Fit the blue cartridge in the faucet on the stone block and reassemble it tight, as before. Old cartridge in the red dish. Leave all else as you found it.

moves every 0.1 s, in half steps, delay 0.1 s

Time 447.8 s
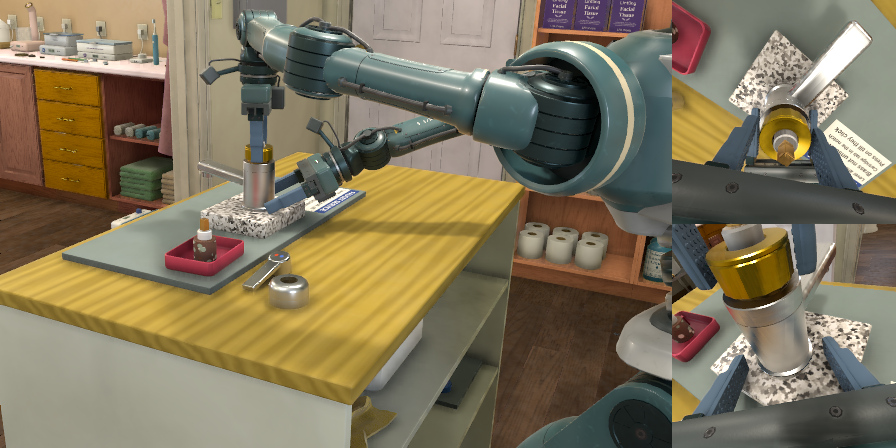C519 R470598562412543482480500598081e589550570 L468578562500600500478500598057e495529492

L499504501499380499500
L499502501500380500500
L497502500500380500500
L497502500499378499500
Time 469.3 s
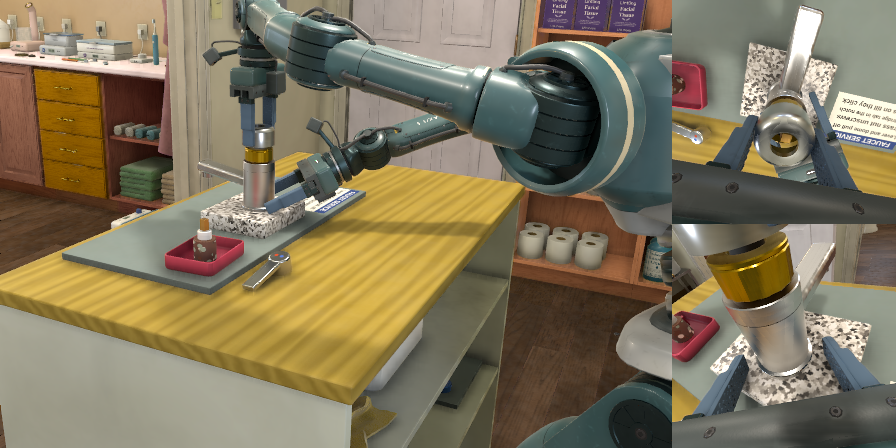C519 R470598562412543482480500598081e589550571 L469571561500600500542500591056e496526493

hold
L496504501
L497506503
L497508503
L497510503
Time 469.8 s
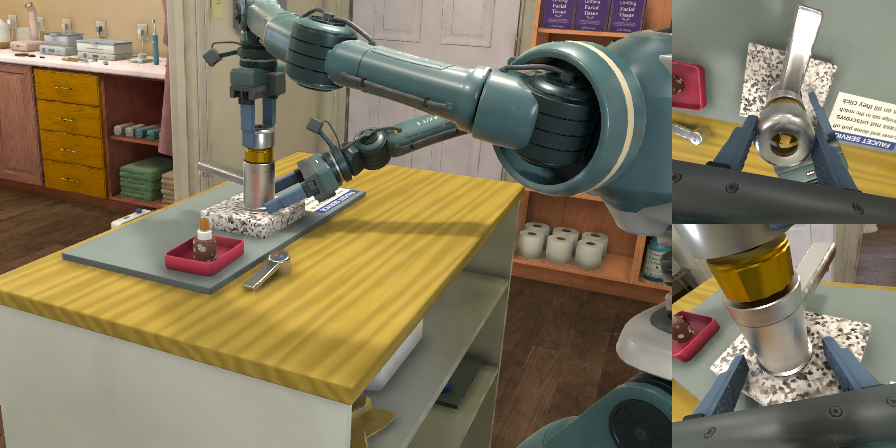C519 R470598562412543482480500598081e589550571 L468572562500600500542500591056e496526493

L496512501
L497512500
L499512501
L499512501
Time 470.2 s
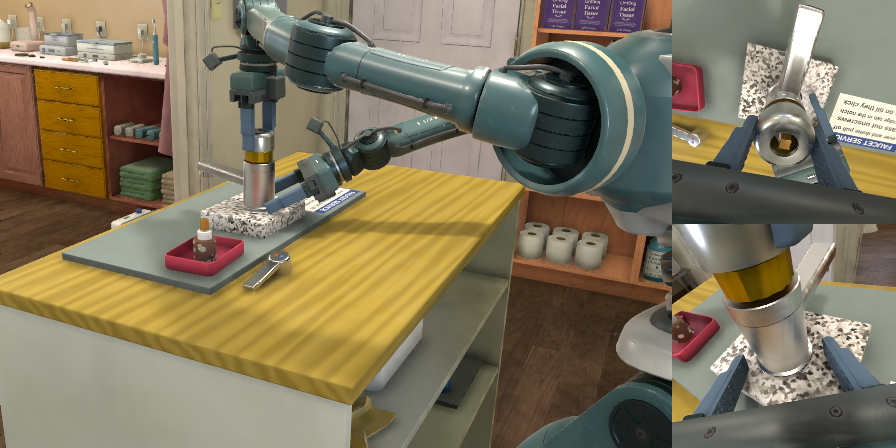C519 R470598562412543482480500598081e589550571 L468574562500600500542500591056e495527493

L499510501
hold
L496504501
hold
hold
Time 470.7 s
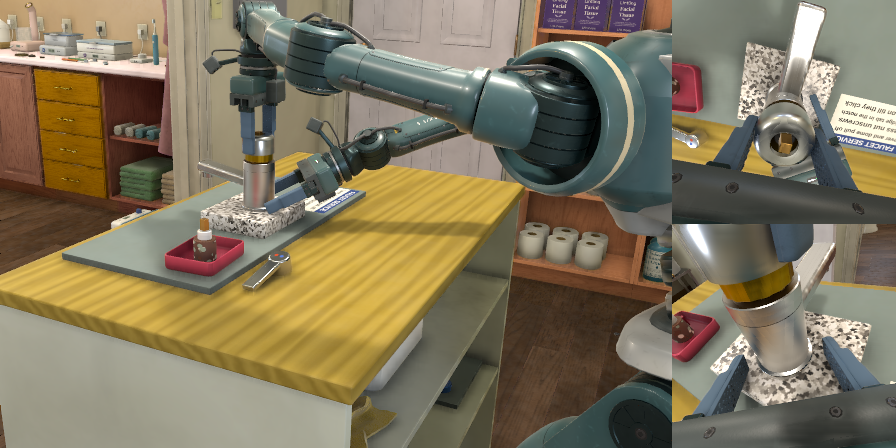C519 R470598562412543482480500598081e589550571 L468575562500600500542500591056e495527493

L499508501
L499514501
L499520501
L496526501
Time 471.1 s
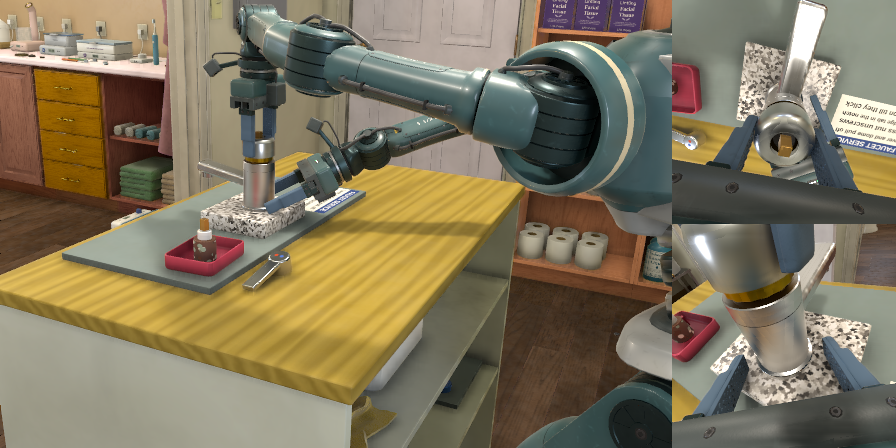C519 R470598562412543482480500598081e589550571 L469577562500600500542500591056e495528492

L496532501
L497534500
L496538501
L496544501
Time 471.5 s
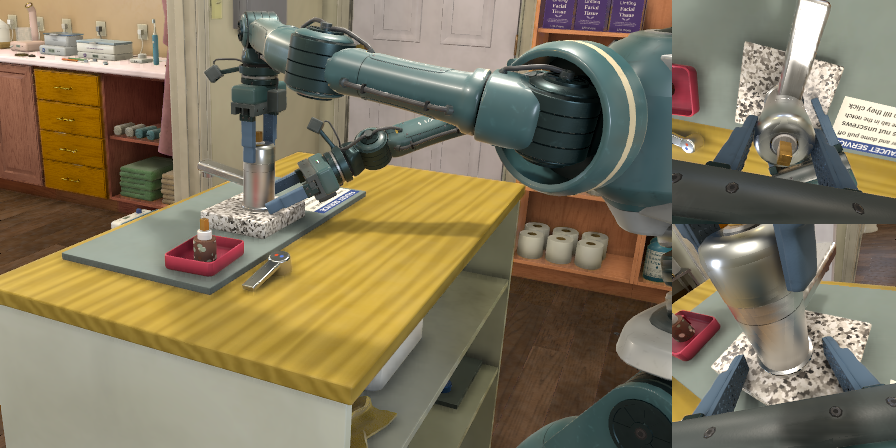C519 R470598562412543482480500598081e589550570 L469579562499600500542500591056e495529493

R499526499 L496546501
R499528499
hold
hold
L496530501
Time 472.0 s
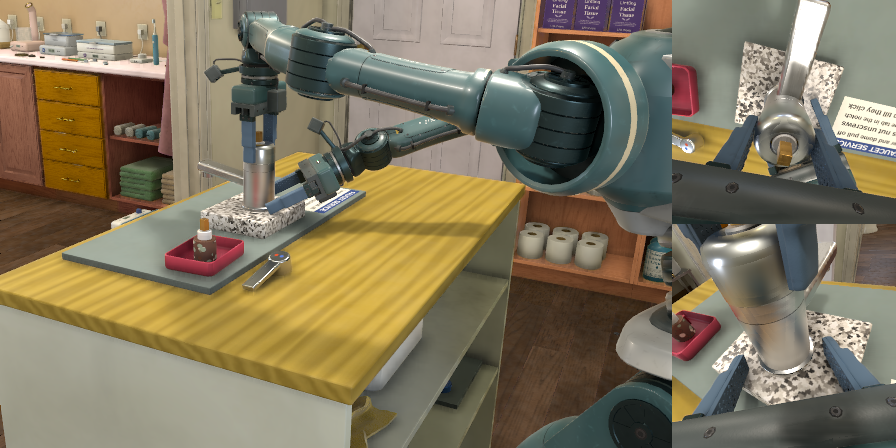C519 R470598562411543482480500598081e589551570 L469579562499600500542500591056e495529493

L496514501
L496508501
L496502501
hold
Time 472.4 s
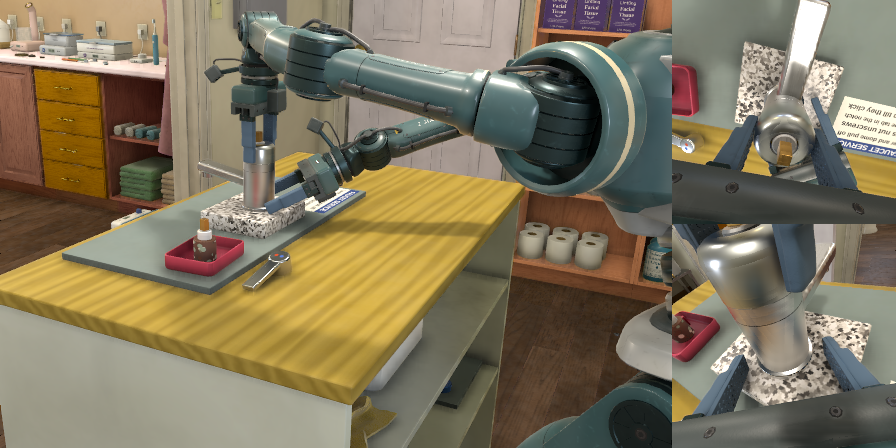C519 R470598562411543482480500598081e589551571 L469579562499600500542500591056e495529492

R503526497
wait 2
L496502501500500497515
hold
L499502501
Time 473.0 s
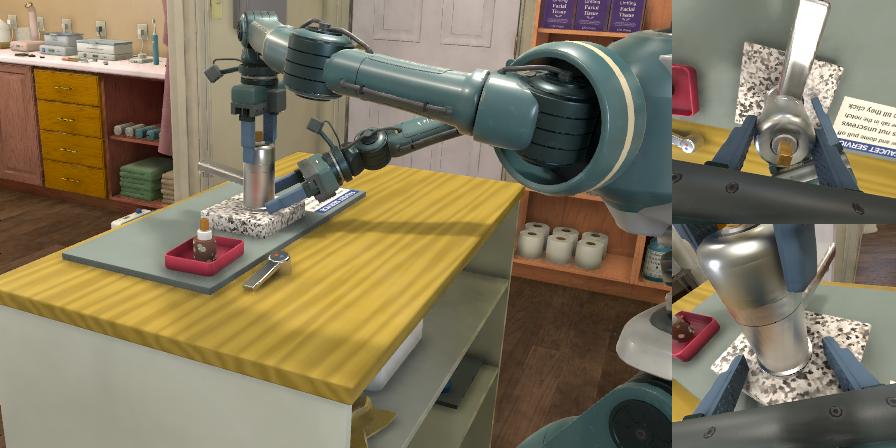C519 R470598562411543482480500598081e589550571 L468579562500600500542500591067e495529492

hold
hold
L499498501
L496490501
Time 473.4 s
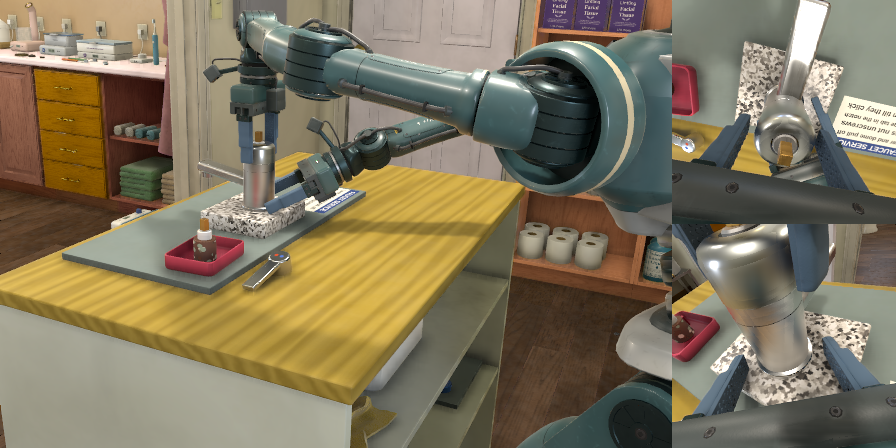C519 R470598562411543482480500598081e589550571 L469578562500600500542500591071e495529492

L497480503
L499470501
L499460501
L497456500
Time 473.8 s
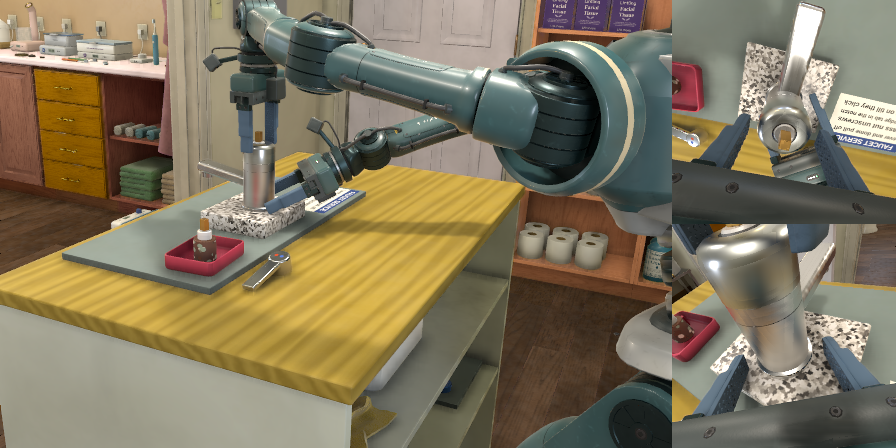C519 R470598562411543482480500598081e589550571 L469571562500600500542500591071e496526493

L499458493499494499500
L502462482499482499494
L507474459499464496500
L512484438498448491489
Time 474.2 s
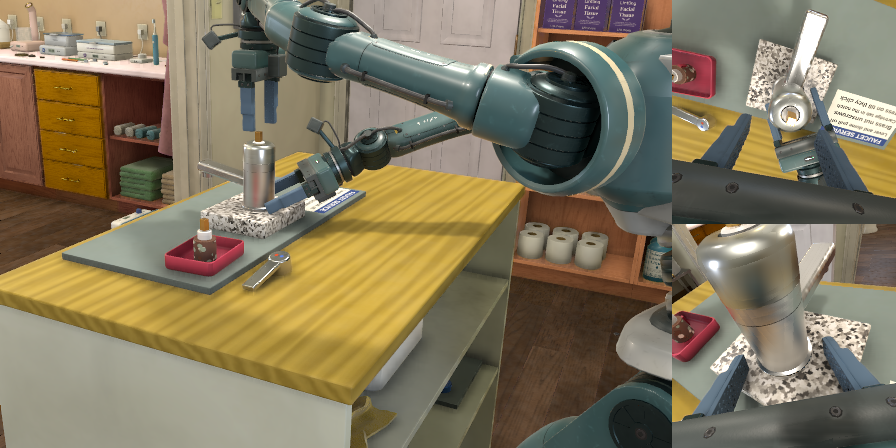C519 R470598562411543482480500598081e589550571 L470563557502600500529500596065e495522489

L517498420498434489500e474496408
L521508412499424487497
L522526411501422489500
L521540415502428487500
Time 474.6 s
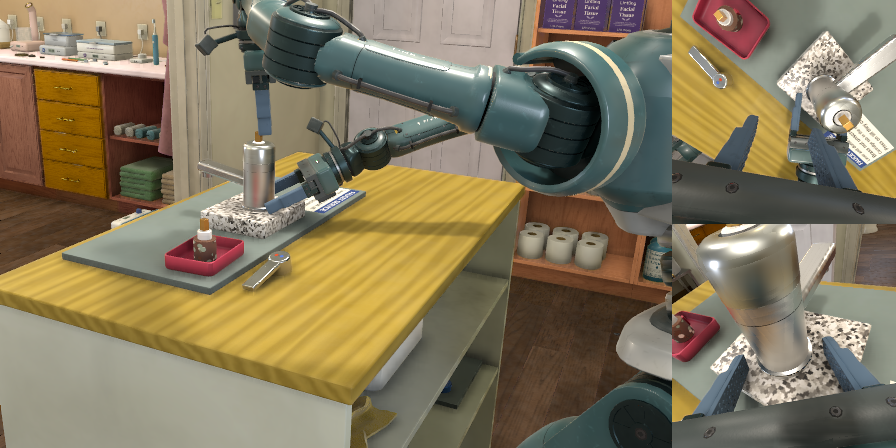C519 R470598562411543482480500598081e589550571 L474564538509600503477500597055e489523467

L517556423503436489500
L514568429503440492500
L514576431503444492500
L515576433505446493500
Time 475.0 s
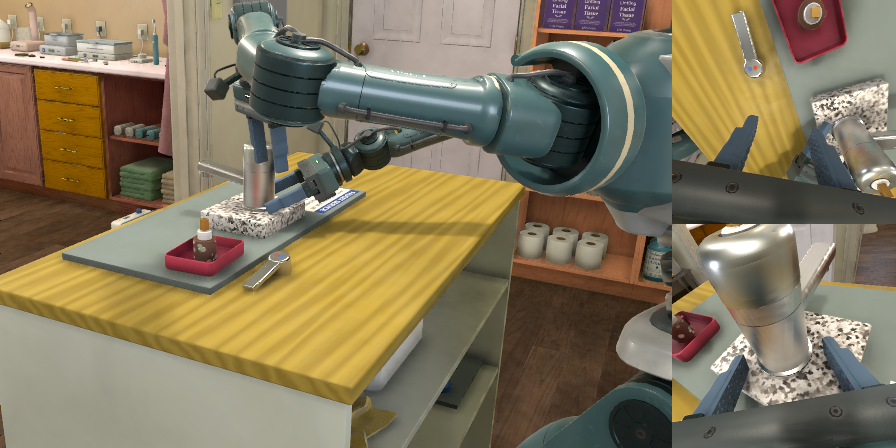C519 R470598562411543482480500598081e589550571 L478577522512599511436500577055e489531444

L512576438505450493500
L510574445503458495500
L506566462503470497500
L503554476501480499500
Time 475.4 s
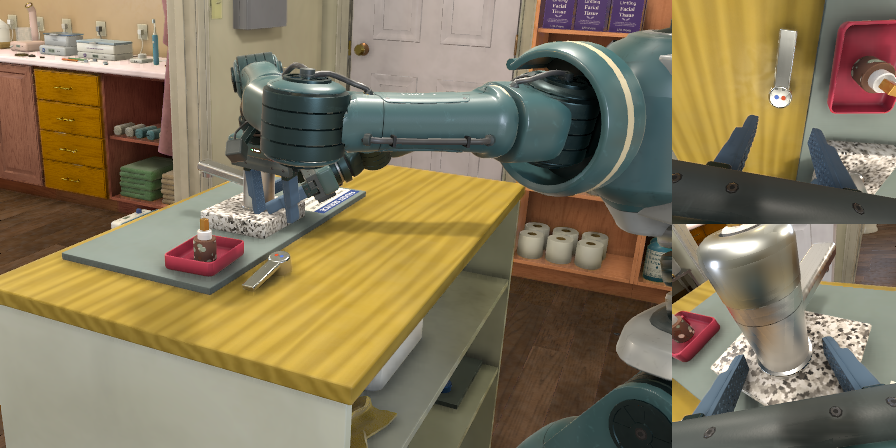C519 R470598562411543482480500598081e589550571 L481592511511598518415500553055e494537429

L501540489501490499500
L499524496
L497512500
hold
